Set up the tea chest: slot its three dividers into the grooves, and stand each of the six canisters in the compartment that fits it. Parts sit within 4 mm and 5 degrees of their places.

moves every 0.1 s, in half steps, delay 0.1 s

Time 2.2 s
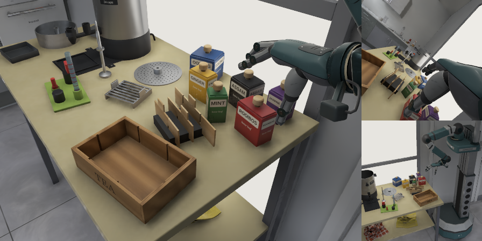C538 R535570356471588538456453577096t515488623i521606624m504606625e532474369

hold
Rm500498500
Ri498500500m500481499
Ri496500500m500456485
Ri495500500m501446462
Rm502460457
Ri498500500m502483470
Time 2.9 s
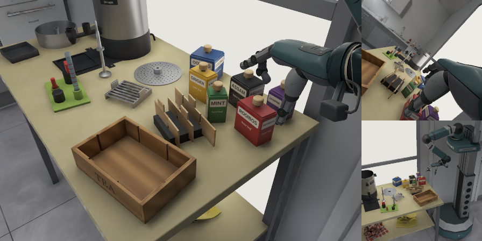C538 R535570356472588538456453577073t515488623i516604624m505548591e532474369

hold
Rm500499494
Rt500501500i500499500m500500495
R496500505499498496500t500505501i500496501
R487500515497494489500t500506501i500494501
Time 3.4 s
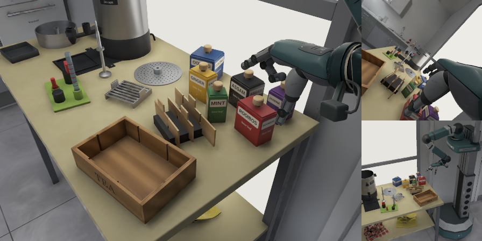C538 R535570356472588538456453577068t515490623i516603624m506544575e532473369

R480500523497490482500t500508501i500491501
R479500527496488478500t500507501
R476502530495486474500t500506500i500494500
R471504535494484471500t500504500i500495499
R468506538495480469500t500504500i500495497
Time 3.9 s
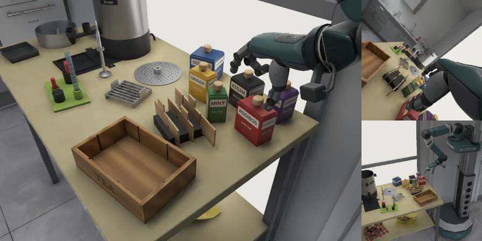C538 R530571363487594532439467572052t515500625i516591625m506544574e529457369

R468506538495480467500t500504499i500494493
R470506537493478469500t500505496i500495492
R471506535493478469500t499505494i499496492
R471508533493476469500t499504493i499496492
R471510533492476470500t500504493i500496493
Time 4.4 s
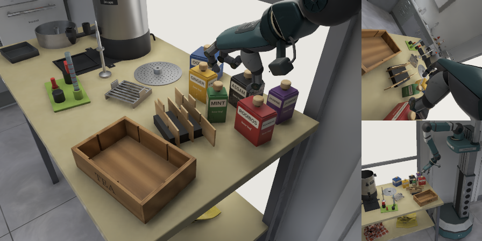C538 R523574373508596527420490559040t515508619i515582614m506544574e527441367

R474512532492476470500t500505491i501495494
R474512532492476472500t501505492i501495497
R474514530492474472500t501505493i501496498
R475514528490474472500t501504496i501495500
R475516526489474474500t501505498i501495500
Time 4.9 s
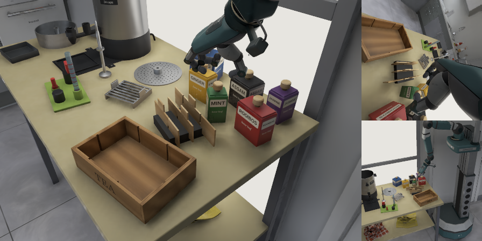C538 R517577381527593524409516539028t516516607i517575608m506544574e527434364

R478516525489474474500t500504499i500495500
R479518523489472476500t500505500i500495500
R480520523489472476500t500504500i500495500
R481522521488472478500t501503500i501495500
R481522521488470478500t501502500i501495500
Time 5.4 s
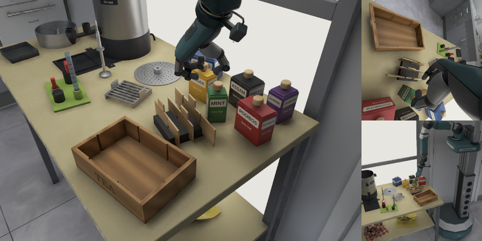C538 R512582387541588524409539514018t517522607i517567608m506543574e525436364

R482522520487470479500t501504500i501495500
R482522518487470479500t500504500i500495500
R485524516485470481500t500505500i500495500
R485526516485470481500t500504500i500495500
R487524515486474483500t501504500i501495500
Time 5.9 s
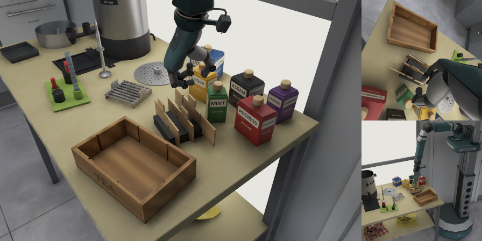C538 R508588392550582526418555484008t517528607i518559608m506543574e523445364

R490520512488476486500t501504500i501495500
R493518508489480488500t500504500i500495500
R493516508490482491500t500504500i501495500
R494512507493488494500t500504499
R497506503497494497500t500504499i500498499
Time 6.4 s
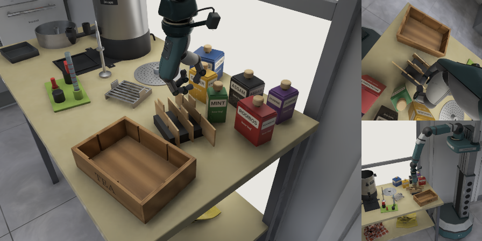C538 R506592394554580527428560465000t518534607i520552608m506543574e522454364

Rt500504500
Rt500504500
Rt500503501
Rt500503507
Rt500502508
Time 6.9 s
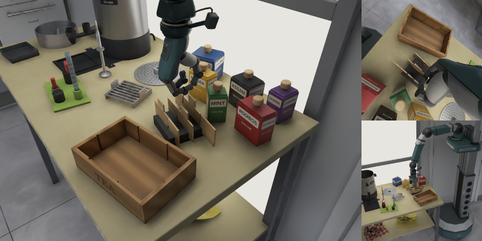C538 R506592394554580527429560464000t518539609i519552608m506543574e522454364

Rt499499508i500499500
Rt499495507
Rt499494506
Rt499495505
Rt499496503
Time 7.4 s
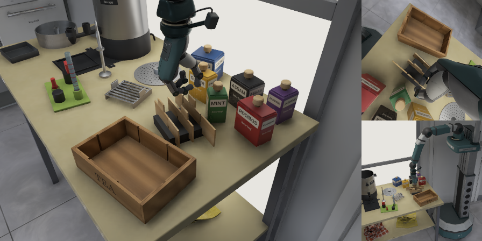C538 R506592394554580527429560464002t516531623i519551608m506543574e522454364

Rt499497502
Rt499497502
hold
Rt500498501
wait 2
R499508498
R495520496500498500500
R495530496
R497534497
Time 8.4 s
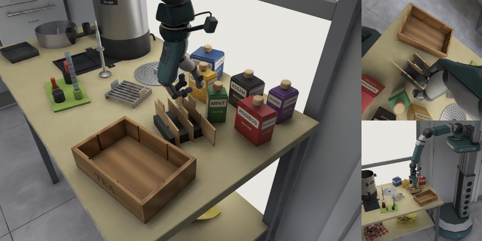C538 R505596394554580527429560463004t515528624i519551608m506543574e522458364

R498532499
R502528499
R506522502
R507516504500502500500
R507512504
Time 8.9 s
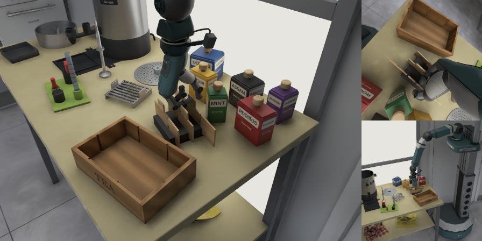C538 R506603394554580527429560464004t515528624i519551608m506543574e522464363

hold
hold
Rt500496501
hold
Rt500515499
Rt502523496
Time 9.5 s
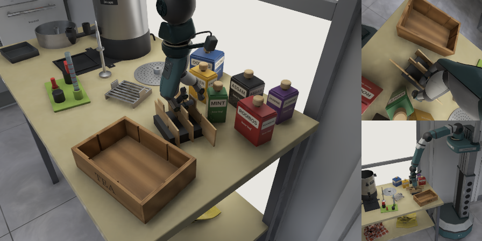C538 R506603394554580527429560464004t515528625i519551608m506543574e523465364

hold
Rt501512497
Rt501515495
R502502501t502518493
Rt503519493
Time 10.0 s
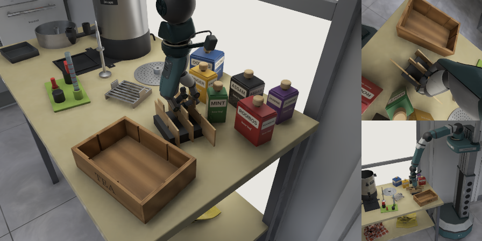C538 R506603394554580527429560464000t516543623i519554608m506544574e522465364

Rt504519492
hold
Rt503517493
hold
hold
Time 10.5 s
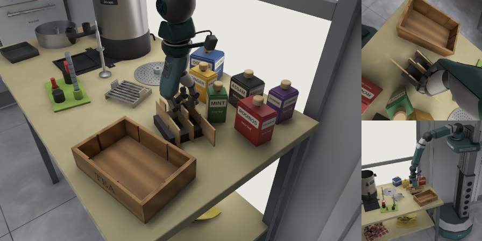C538 R506603394554580527429560464000t516544623i519555608m506544574e522465364

R502498501
R500488500
R498476499
R497460497
R497446497
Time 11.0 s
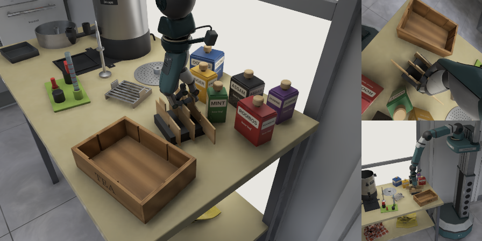C538 R506598394554580527429560464000t516545623i518556609m506544574e522460364

R498434499500500500500
R498426499
R497424495
R481436473500494500500
R458454446500486500500
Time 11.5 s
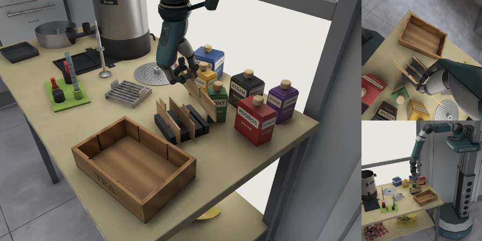C538 R504581392553580528429560463000t516545623i518556609m506544574e521442362

R440472423498480499500
R432486413499478498500
R432496413498478499500
R434502413500476500500
R434508413500476500500
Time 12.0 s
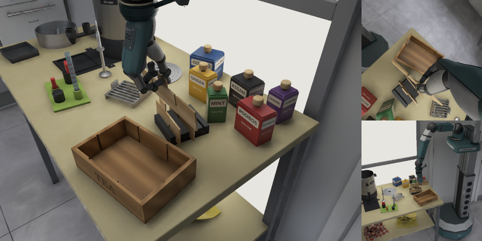C538 R487577371547580538438560450000t516545623i518556609m506544574e509438347

R434514413500476500500
R437522418500478500500
R445532427500482500500
R459534448500488500500
R481532473
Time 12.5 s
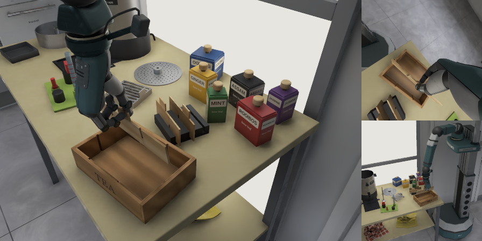C538 R472583352540580545448560440000t516545623i518556609m506544574e499445333

R493524494
R500518500
R499512502
hold
hold
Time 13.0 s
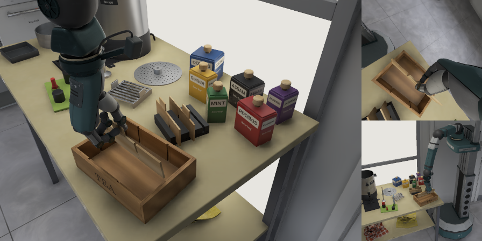C538 R471588351540580545448560439000t516545623i518556609m506544574e499449332

R500500500
R497504497497496495500
R492510491496494493500
R493512494498496493500
R499512498
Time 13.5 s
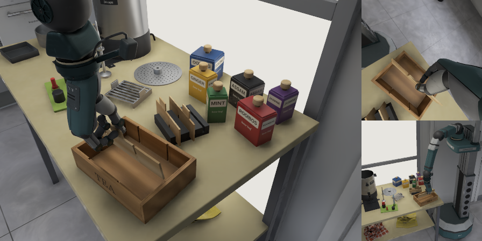C538 R470589350541579545452561437000t516545623i518556609m506544574e498452331

R500510500
R502512501500500500500
R502510501
R503508503
R505510506500502500500
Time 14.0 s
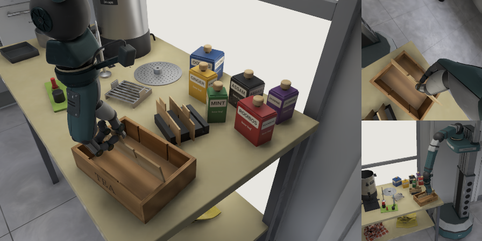C538 R470591350542579545452561437000t516545623i518556609m506544574e498455331

R505510506
R503510503
R504510501
hold
hold
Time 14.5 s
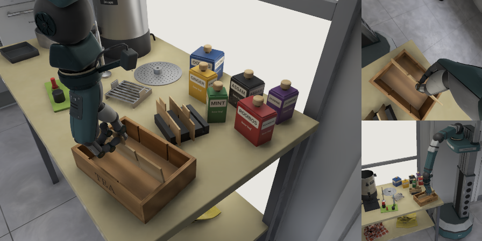C538 R471593351542579545452561437000t516545623i518556609m506544574e498456332

R502504501
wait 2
R505504506500502500500
R507504511
R508510509500502500500
R507514506
R503520503
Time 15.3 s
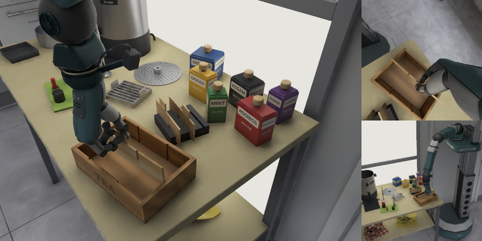C538 R472594352542579544451561438000t516544623i519556609m506544574e499457333

R501526502
R499532502
R499536502
R501534502
R502530501
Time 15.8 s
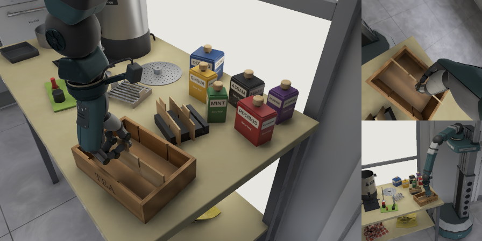C538 R472600352542579544451561438000t517544623i519555608m506544574e499464333

R502526501
R502522501
R502512501
R502506501
R502504501
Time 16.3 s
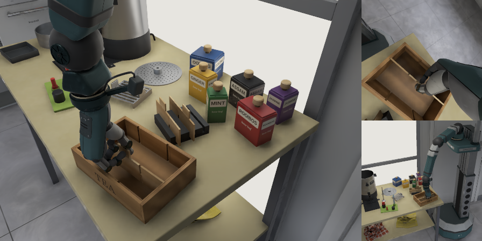C538 R472604352542579544451561438000t517544623i519554607m506543574e500467333

hold
hold
Rt509477503i500499500
Rt509478502
Rt510477501
Rt501479499i500501500
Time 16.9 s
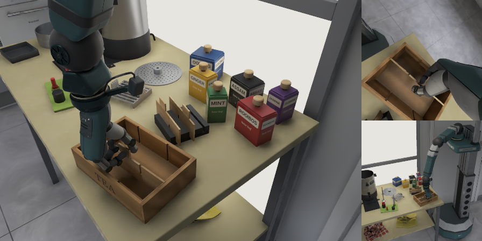C538 R472604352542579544451561438007t525526625i519553607m506543574e500468333

Rt495485500
Rt494492500
hold
Rt498501500
hold
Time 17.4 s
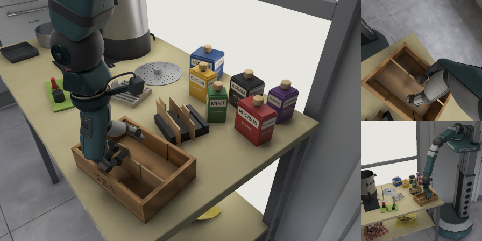C538 R472604352542579544451561438023t521510625i519553607m506543574e500468333

hold
R499486496t496499494i500501501
R497470497t495498491
R502454513500506500500t495498492
R514448538502514501500t498501491
R526456566501520502500t499504491
